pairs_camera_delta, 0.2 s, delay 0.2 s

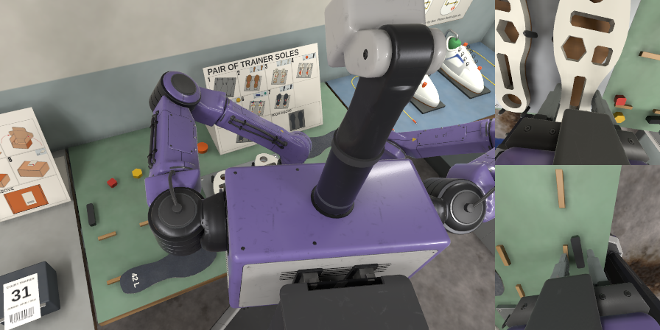R 391 77 1136, -5 60 80, 55 68 -48, 36. L 113 83 1083, -5 61 79, 91 -29 29, 56. Base. Camera 968, 5 -61 -79

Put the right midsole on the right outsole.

R: position x=-4 y=+12 z=+13 rotation rx=+0.0 ry=-0.3 rz=-0.3 | L: position x=-3 y=+13 z=+19 rotation rx=+0.4 ry=+0.4 rz=+0.3 grip=-10 | base forward=+0 left=+0 turn_left=+0.0
